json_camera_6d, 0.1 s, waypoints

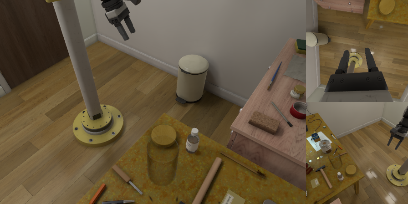R -84 -237 789, 42 73 54, -38 68 -63, 40. Camera 1338, -1 -69 -72
{"arm": {"position": [-0.084, -0.237, 0.789], "rotation": [0.829, -0.057, -0.557, -0.376, 0.681, -0.628], "gripper": 0.040}}

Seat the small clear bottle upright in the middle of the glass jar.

{"arm": {"position": [-0.026, -0.166, 0.753], "rotation": [0.785, -0.025, -0.619, -0.421, 0.712, -0.562], "gripper": 0.040}}
